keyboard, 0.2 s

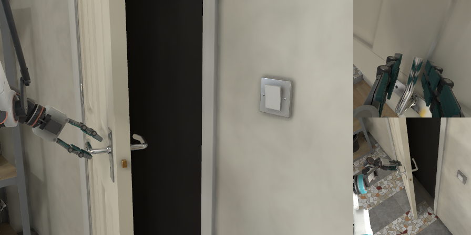R -257 365 1133, 76 58 30, 51 -81 29, 46. Camera 1380, 0 24 97, 100 1 0

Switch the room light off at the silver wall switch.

> r1 x1
